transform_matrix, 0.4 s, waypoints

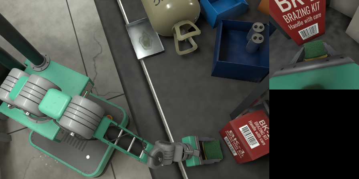R 754 161 23, 67 44 -60, 55 -83 0, 74. Camera 630 -41 1120, -26 26 -93, 88 45 -12
matrix: 0.498 0.555 0.666 0.754 0.334 -0.832 0.443 0.161 0.800 0.001 -0.600 0.023; gripper: 0.074

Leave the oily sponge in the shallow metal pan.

matrix: 0.501 0.553 0.666 0.759 0.334 -0.833 0.441 0.164 0.798 0.001 -0.602 0.021; gripper: 0.072
